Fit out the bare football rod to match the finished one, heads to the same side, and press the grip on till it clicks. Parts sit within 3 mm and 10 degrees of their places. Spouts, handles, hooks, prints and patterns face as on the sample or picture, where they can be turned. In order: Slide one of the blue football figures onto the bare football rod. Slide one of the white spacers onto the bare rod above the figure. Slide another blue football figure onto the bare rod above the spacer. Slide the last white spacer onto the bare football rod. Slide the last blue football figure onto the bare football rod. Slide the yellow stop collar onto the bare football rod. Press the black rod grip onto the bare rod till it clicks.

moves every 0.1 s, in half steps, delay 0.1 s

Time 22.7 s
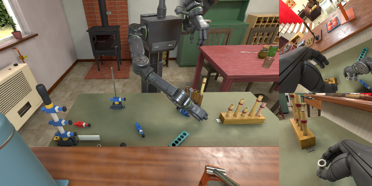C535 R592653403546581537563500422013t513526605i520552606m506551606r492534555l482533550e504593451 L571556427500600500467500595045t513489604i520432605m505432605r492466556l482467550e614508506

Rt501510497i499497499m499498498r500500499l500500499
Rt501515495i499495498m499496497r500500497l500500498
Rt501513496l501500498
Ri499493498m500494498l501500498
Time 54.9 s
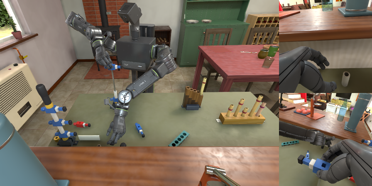C535 R464588435549587498495501400016t513525605i520553605m506553605r492536547l482535543e396543518 L466642357445581480466500594038t513485604i520435605m505435605r492466556l482467550e539585434

R501538503t502515495m499494497 L473518493
R501564503t502514496 L459530488
R501582503i499493498e495518474 L457538489
R501596503t501513496m500494498e486534464 L461540489e446558506
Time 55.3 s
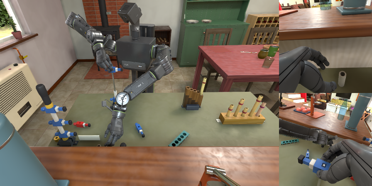C535 R464595435549587498495501400016t513525605i520553605m505553604r492536547l482535543e395544516 L461646355445581481466500594038t513485604i520435605m505435605r492466556l482467550e531590434

R501602503m500495498e476552456 L469538492497498501500t500497501i500502501m500503500e454556508
R501600503e471564454 L479530494t500495501i500504501m500505500
R501594503e476560456 L484522496t500495500i500505500m500505500
R503578503 Lt500494500i500506500m500505500
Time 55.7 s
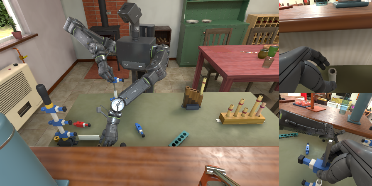C535 R464613435550587499495501400017t512525605i520553605m506554605r492536547l482535543e391554509 L456652353445581480465500594031t513482605i520438606m505439605r492466556l482467550e525598435

R503560503 L497504503t500494500i500506500m500505500
R503540503t501512497 L503498503500500500500t500495500i500505500m500505500
R501526503t501509498i499495499m499496499 L503498503t500495500i500506500m500505500
R501516503t500503500i500498500m500499500 Lt500495500i500506500m500505500
